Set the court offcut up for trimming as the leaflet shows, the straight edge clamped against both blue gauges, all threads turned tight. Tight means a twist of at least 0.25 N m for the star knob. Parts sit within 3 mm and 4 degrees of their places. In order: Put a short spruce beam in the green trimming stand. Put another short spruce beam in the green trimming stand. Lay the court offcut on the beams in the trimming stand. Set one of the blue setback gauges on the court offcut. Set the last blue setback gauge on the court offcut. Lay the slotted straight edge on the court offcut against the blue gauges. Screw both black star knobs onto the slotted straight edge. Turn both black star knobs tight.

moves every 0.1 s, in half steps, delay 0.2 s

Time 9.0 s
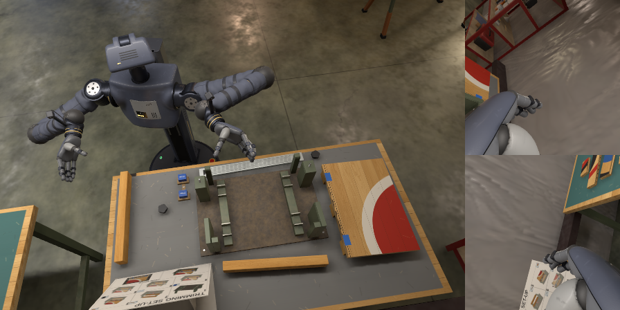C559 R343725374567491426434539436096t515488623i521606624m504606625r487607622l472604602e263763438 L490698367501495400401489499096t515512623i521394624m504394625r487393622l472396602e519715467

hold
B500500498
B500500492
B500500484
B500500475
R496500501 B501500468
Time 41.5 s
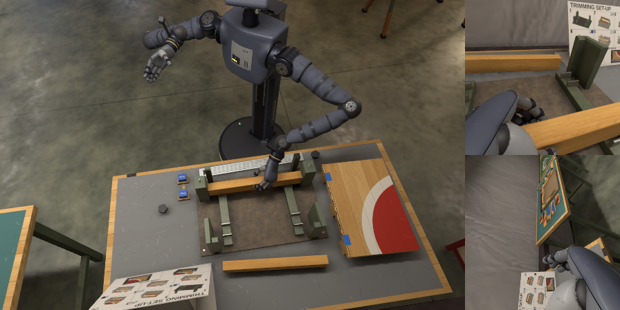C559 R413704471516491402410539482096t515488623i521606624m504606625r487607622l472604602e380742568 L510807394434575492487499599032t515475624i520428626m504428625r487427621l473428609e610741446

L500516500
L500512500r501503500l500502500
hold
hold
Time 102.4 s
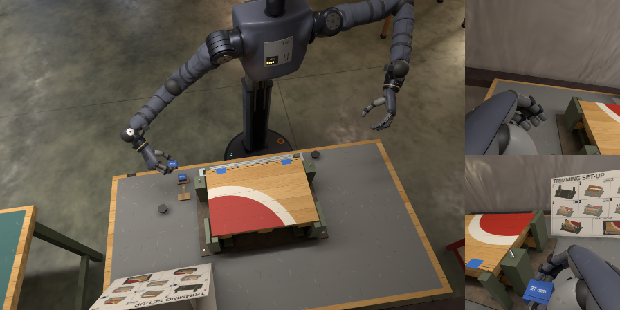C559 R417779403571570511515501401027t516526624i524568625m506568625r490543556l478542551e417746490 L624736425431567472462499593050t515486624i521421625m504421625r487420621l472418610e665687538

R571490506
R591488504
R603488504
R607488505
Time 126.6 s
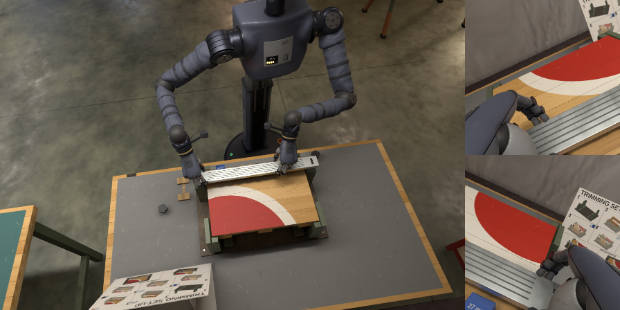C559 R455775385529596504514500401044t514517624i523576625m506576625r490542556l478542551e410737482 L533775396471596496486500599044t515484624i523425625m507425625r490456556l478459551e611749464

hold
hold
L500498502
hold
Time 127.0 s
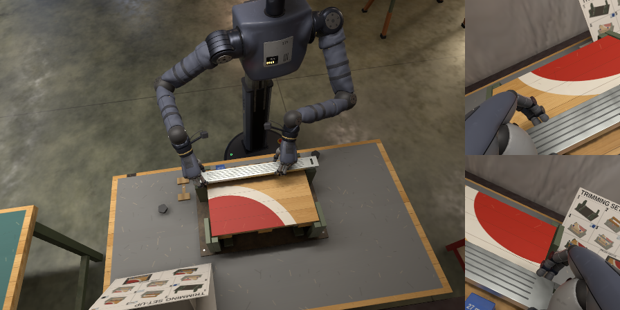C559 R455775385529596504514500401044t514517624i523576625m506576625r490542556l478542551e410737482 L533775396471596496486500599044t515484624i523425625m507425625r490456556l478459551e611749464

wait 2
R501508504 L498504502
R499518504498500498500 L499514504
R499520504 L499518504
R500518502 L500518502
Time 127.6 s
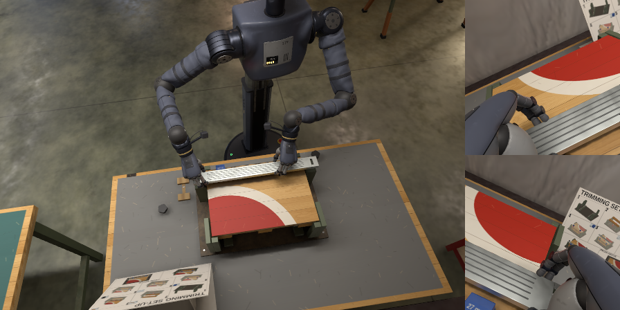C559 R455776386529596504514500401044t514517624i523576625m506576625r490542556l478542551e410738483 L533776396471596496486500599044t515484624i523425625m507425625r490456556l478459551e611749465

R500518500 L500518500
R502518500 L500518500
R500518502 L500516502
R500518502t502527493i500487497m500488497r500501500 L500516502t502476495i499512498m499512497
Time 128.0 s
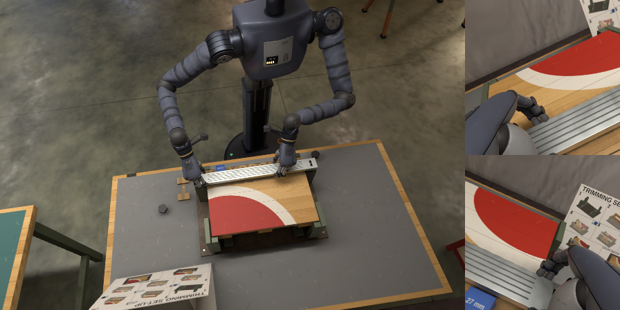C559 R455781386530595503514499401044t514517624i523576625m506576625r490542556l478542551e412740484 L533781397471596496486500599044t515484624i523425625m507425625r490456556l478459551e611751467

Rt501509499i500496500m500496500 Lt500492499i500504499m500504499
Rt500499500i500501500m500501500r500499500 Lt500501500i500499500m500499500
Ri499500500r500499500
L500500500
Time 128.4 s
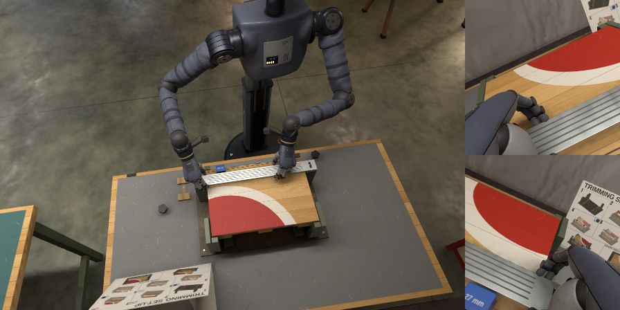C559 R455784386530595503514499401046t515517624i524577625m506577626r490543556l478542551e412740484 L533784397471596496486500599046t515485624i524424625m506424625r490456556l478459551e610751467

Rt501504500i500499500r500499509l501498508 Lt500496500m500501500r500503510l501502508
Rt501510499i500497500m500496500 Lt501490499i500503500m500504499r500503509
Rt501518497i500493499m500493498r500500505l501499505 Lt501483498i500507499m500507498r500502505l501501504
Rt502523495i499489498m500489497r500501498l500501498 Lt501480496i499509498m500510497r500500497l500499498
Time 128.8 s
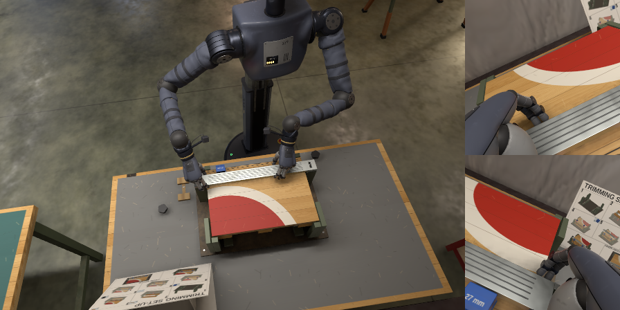C559 R455784386530595503514499401048t515515625i523578625m506578625r490541560l479540554e412740484 L533784397471596496486500599048t515486625i523423625m506423626r490459560l479460555e610751467

Rt501520496m500490497l501500498 Lt501482497i499509499m500509498r500500497
R500500502t501518497i499491499m500491498r500500497l501500498 L500500502t501484497i499508499r500500497
R499500504t501517497m500492498r500500497l500501498 L499500504t501485498i500507499m499508498r500500497l500499498
R499500506t501516497i500492499l500500498 L499500506t501487498m499507498
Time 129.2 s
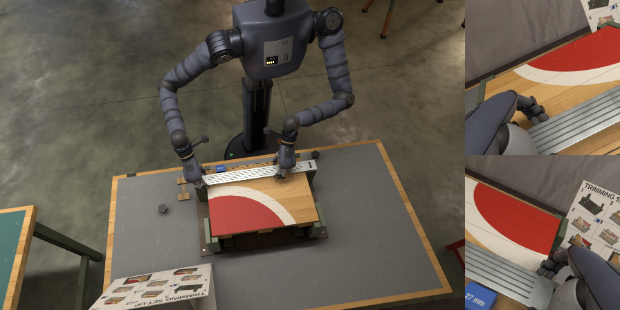C559 R455784386530595503514499401045t515517624i523577625m506577625r490541561l479540555e412741484 L533784397471596496486500599045t515484624i523424625m507424625r490459561l479460555e610752467

Rt501515498i500492499m500493499r500501497l500500498 Lt501488498r500499497l500499498
R501500504t501514498i500493499r500501497l500501498 Li499506499l500499498
R500500502l500501498 Lt501488499m500506499
Rt501513498m500493499r500501498 Lr499499499l500500498
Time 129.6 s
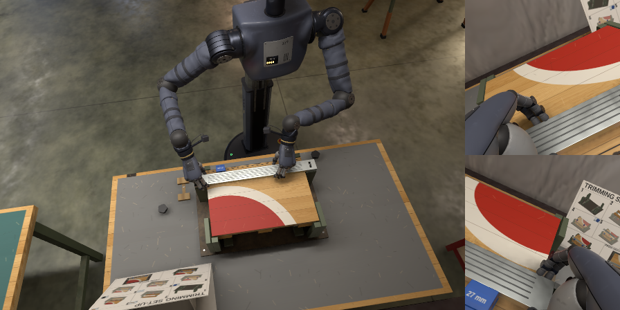C559 R455784387530595503514499401045t515517624i524577625m506578625r490542558l479540553e412740485 L533784397471596496486500599046t515484624i524424625m506424625r490459558l478459553e611752468

Ri499494499l500501499 Lt501487498m500506499
Rt500509499i499495500m500495499 Lt501490499i500505500m500505499
Rt500503500i500498500m500498500l500500501 Lt500497500i500502500m500502500r501500500l500500501
Rt500499500i500501500m500501500r500499501l500499501 Lt500501500i500499500m500499500
Rt500498500i500502500m500502500 Lt500502500i500498500m500498500
Rt500497500i500504500m500504500 Lt500503500i500496500m500496500
Rt500496500i500504500m500505500 Lt500504500i500496500m500496500
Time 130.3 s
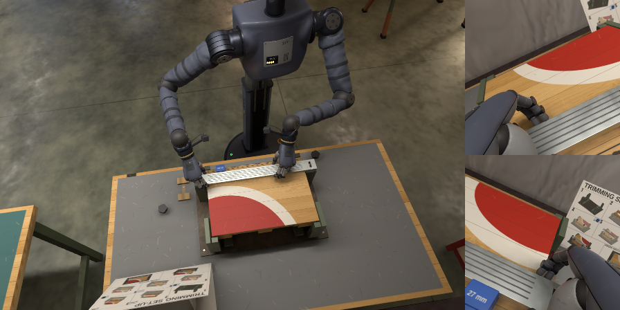C559 R455784387530595503514499401049t515515625i524579625m506579626r490542557l478541552e412740485 L533784397471596496486500599049t515486625i523423625m506423625r491458556l478458552e611752468

Rt500492500i500507500m500507500r500499502l501500501 Lt500507500i500492500m500492500r499502504l500500502
Rt500494500i500505500r500499506l501497503 Lt500505500i500494500r499501504l501502505
Rl501498505 Lr499501507l501501503
Rl500500504 Ll501503504
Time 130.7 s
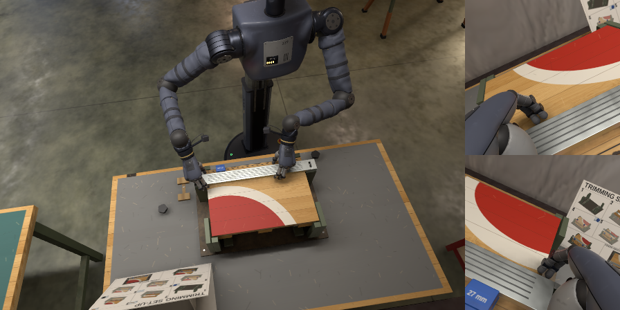C559 R455784387530595503514499401062t515509625i524585626m506586626r490541559l478540553e412740485 L533784397471596496486500599062t514492625i524415625m506415625r490459559l478459554e611752468

Rr500500502l500500503 Lr500500504l501502503
Rr500500502 Lr500500502
R500496500r500500502l501499502 L500496502r500500502l500500502
R498480500r500500502 L500480502
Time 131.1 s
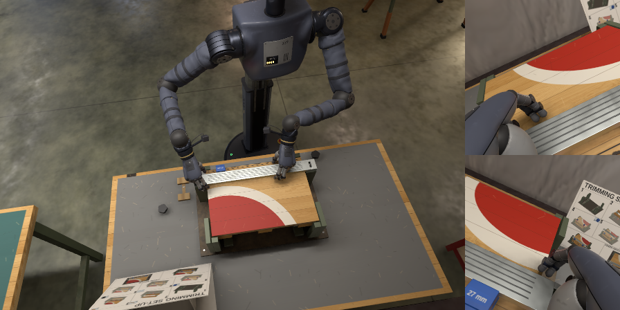C559 R455784387530595503514499401064t515507625i524586626m506587625r490540564l478539557e412740485 L533784397471596496486500599064t514493625i524414625m506414625r490460565l479462558e611752468

R498464500r500500502l500500502 L504462501t501497500i500504500m500504500
R494454499500502500500 L509452504500504498500t501496500m500505500e513482483
R484454499t500504500i500496500m500496500 L518452511499508496500i500504500e526478487
R458470496500504502500m500495500 L540468529497516495500t500498500i500501500m500501500e553480508
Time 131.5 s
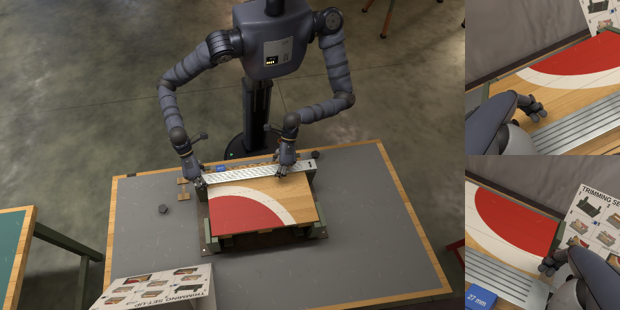C559 R454777387530595503513499401064t515507625i524586626m506587625r490540566l478539560e410738485 L533777398472596496487501599059t515491625i524417625m506417625r490460566l478461559e612750466

R433492491501508504500t500504500i500496500 L562490547496528493500t500490499i500505500m500505499r500500498l501499499
R416512486503516505500t500503500 L579502559498536488500t500498500i500501500m500502500r500501500l501500500
R408528480504524507500t501511499i500495500m500495499r500500498l501501498 L586502564498540488500t500492499i500504499m500504499r500500499l500500499
R417544474504534509500t500502500i500498500m500498500r499500500l501500500 L582498561498538488500t500503500i500498500m500498500r500500501l500500501
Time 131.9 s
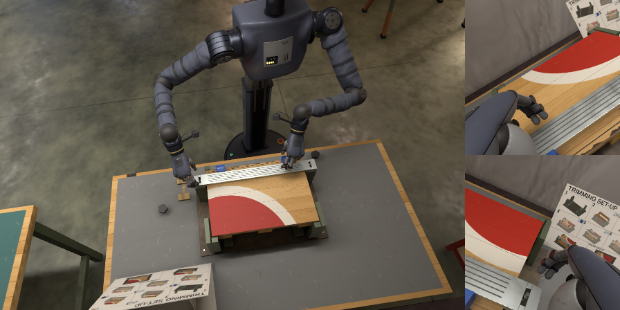C559 R441774385528596502506500400056t515511625i524582626m506582626r490540566l478539560e409736486 L546773407478597498506503600048t515484624i524421625m506421625r490460565l479461559e628745472

R432552469505540513500t500499500i500501500m500501500 L574496554498534488500t500503500
R451550469505540513500i500502500m500502500r500500501l500500501 L562498547498530490500
R464548473505538513500t500497500 L555506542498526492500e559454549
R462554475505540513500 L560528545498528492500
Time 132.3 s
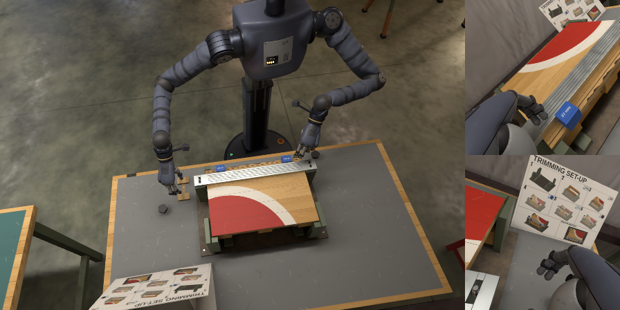C559 R425785378520598499479503402052t515514624i524581626m506581625r490540566l479539560e411738482 L563772420486599501533504594053t515487624i524419625m506419625r490460566l479461559e646736485

R452562473503544514500 L567552550498530492500
R442570475503546516500 L565574548498528492500
R436576478505544515500 L558588543498526492500
R437574482505540513500 L549596539496524493500
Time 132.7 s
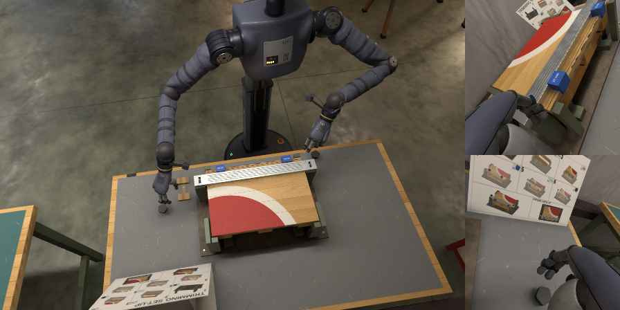C559 R414798373510599498448503414054t515512624i524581626m506581625r490540566l479539560e418746476 L577783430492600501552503585053t515487624i524419625m506419625r490460566l479461560e656728499

R442568485504534511500 L546598534496522493500
R455550491502526510500 L541596531499518494500
R471532496501516506500 L534588528499516494500
R485516499501508504500 L527566521499512496500
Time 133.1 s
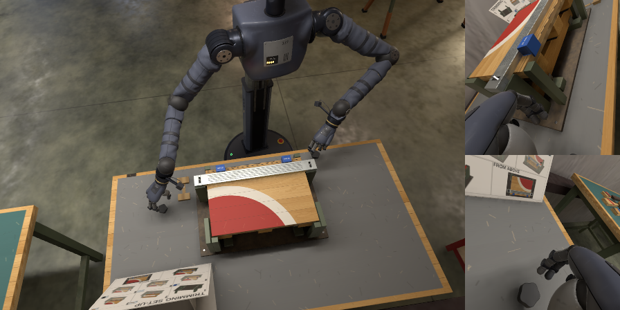C559 R401812370502600500428501430054t515512624i524581626m506581625r490540566l479539560e425751467 L587804438498600500566501575053t515487624i524419625m506419625r490460566l479461560e658727507

L515542513500508498500
L507520505
hold
L500500500
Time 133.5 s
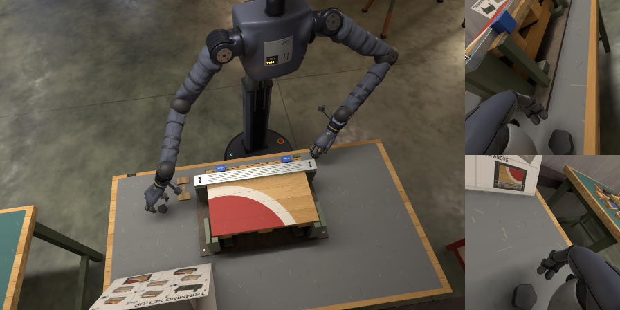C559 R399814369500600500426500433054t515512624i524581626m506581625r490540566l479539560e427752465 L591815441500600500571500571053t515487624i524419625m506419625r490460566l479461560e658728507

hold
R500502500 L500502500
R500516500 L500516500
R500532500 L498530500
R500538500 L498536500500498500500
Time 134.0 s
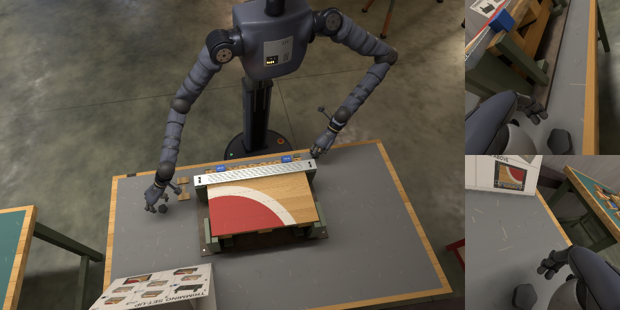C559 R399816369500600500426500433054t515512624i524581626m506581625r490540566l479539560e427752465 L591816441500600500570500571053t515487624i524419625m506419625r490460566l479461560e657729507

R500538500t500505500i500496500m500496500 L500536500t500495500i500504500m500504500
R500534500t500512500i500488500m500488500 L500532500t500487500i500512500m500511500
R500526500t500512500i500488500 L500526500i500512500m500512500
R500514500t500511500i500487500m500488500 L500514500t500489500i500512500m500511500
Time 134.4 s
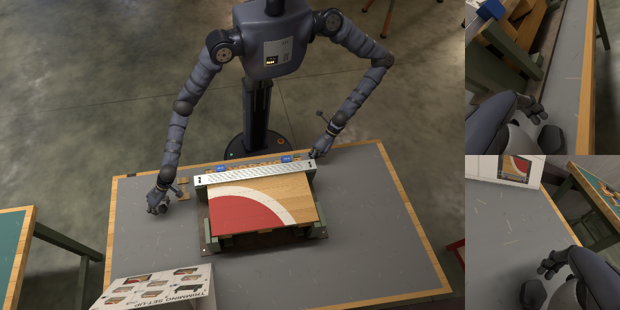C559 R399824369500600500426500433045t515517625i524577626m506577625r490540566l479539560e430754463 L591824441500600500570500572045t515483624i524423626m506423625r490460566l479461560e655733506

Rt501505499i500497499m500499499 Lt500495499i500502499m500501499
Rt502519495i499492497m500494497r500500498l500500498 L502506502t502481495i499507498m500506497r500500498l500500498
Rt503532490i498487496m499488495r500500497 Lt503469490i498512496m499512495r500500497
Rt503534489i498484496m499486495l501500497 Lt503467489i498515496m499515495l501500497
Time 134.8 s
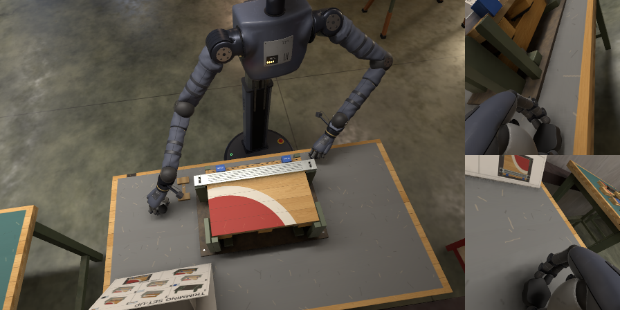C559 R399825369500600500426499433038t515519625i524571626m506572625r490540566l479539560e431754462 L591825441500600500570501572037t515480625i524428626m506427625r490460566l479461560e654734505

Rt503534489i498482496m499484495r500500497 Lt503467489i498517496m499517495r500500497
Ri497481495r500500497l501501497 Lm500517495r500500497l501499497
Rt504533489
R500502502r500500497l500500498 L502500500r500500497l500500498
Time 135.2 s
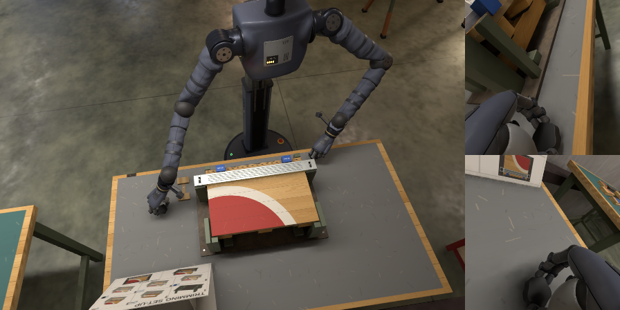C559 R399825369500600500426500433035t515521624i524572625m506571625r490540562l479539556e431754462 L591825441500600500570500572035t515478624i524429625m505428625r490460562l479461556e654734505

R500484502i498482495l500500498 L502486500l500500498
R502462502r500501497l500500498 L500466500i498517495r500499497l500500498e513480502
R511442502500492500500t502526492i499485496m501488496l500501498 L497444496500498500500e517474503
R520434506500480500500t502524494i499487497m501490497r500501498l500501498 L494434493500496500500r500499498l500499498
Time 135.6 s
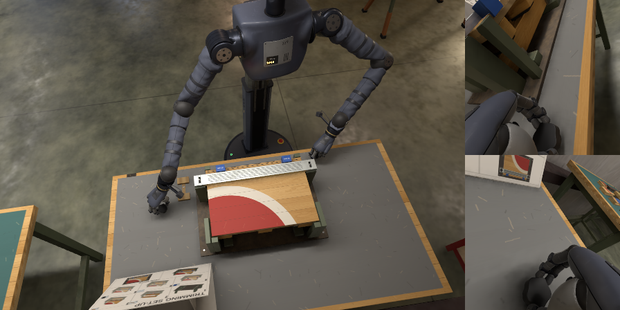C559 R399821369500600500426500433035t515521624i523572625m505571625r490540559l479540553e429753464 L591822441500600500570500572035t515478624i524429625m506428625r490460559l479460553e656732506

R537432511500466500500t502526493i498486497m500489497r499501498 L485422485500492500500
R552436514500454498500t502529491i498484496m500487496l500501499e449464543 L477412476500486500500
R558440515502446498500t503532489i498483495m499485494r499501499l500501499 L471406469500482500500r499499499l500499499
R558440515502444500500t503534489i498481495m500484494r500501499 L468404464500482500500
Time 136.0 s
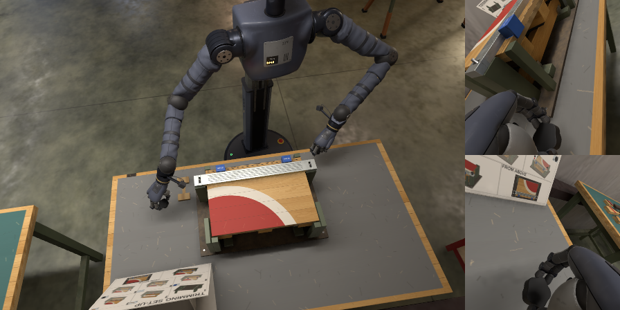C559 R407807372500600500444500417036t515521624i524572626m506571625r490542557l478541551e420748472 L588805438500600500565500576035t515478624i524429625m506428625r490459557l478459551e658728507

R556440515500444500500 L467404460500482500500
R554440514500444498500 L467410458500482500500
R550438514500446498500 L466422454500482500500r500499499
R544438514500450498500 L468436451500484500500
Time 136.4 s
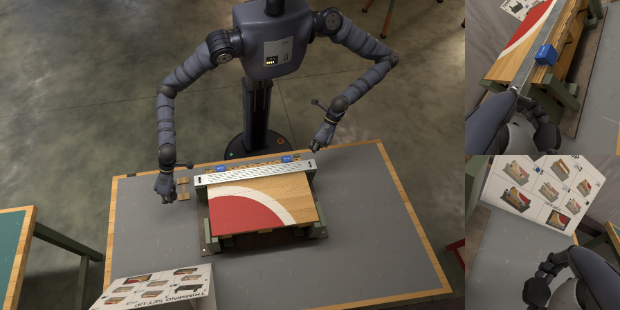C559 R419794375499600500483500401035t515521624i524571625m507571625r490543556l478542551e410737478 L581784429500600500554500584035t515478624i524429625m506428625r490458556l478458551e657728499

R539444512502452498500 L470454451500488500500e475504438
R537448511502454498500 L474468450500486500500
R539450512500452500500 L478472443500480500500
R544450516500446500500 L481474437500472500500
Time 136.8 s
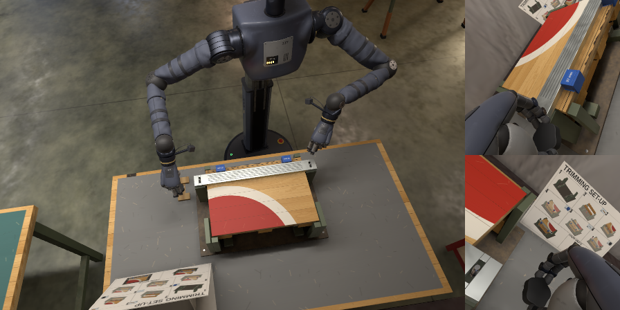C559 R429782378500600500520500402035t515521624i524571625m507571625r490543556l478542551e403725478 L574773418500600500544500590035t515478624i524429625m506428625r490457556l478458551e651730486

R544456516500444498500t503531490i497484495m499486495r500501500 L488484439500468498500
R542464516500446498500t503534489i497482495m499485495 L493498446500468498500
R542472516500446500500 L497516466500478500500
R542480516502446500500t503534488 L497528486498490500500
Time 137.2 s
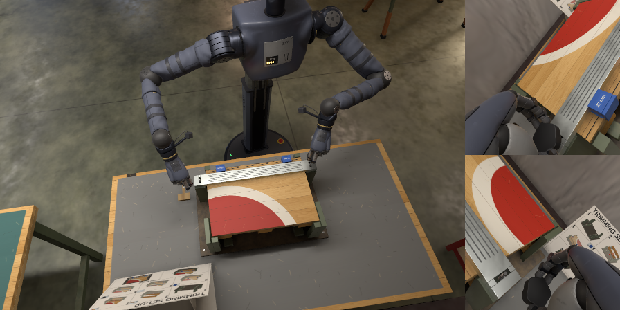C559 R438772382500600500557500418035t515521624i524571625m506571625r490543556l478542551e400718476 L571770405501600500522500598035t515478624i524429625m506428625r490457556l478458551e642733475

R542490516502446500500 L500520498498496500500
R538502517500452500500 L502506500
R525518511500468498500t503530490i498483495m500486495
R511528506500484498500t502529492i498484496m500487496
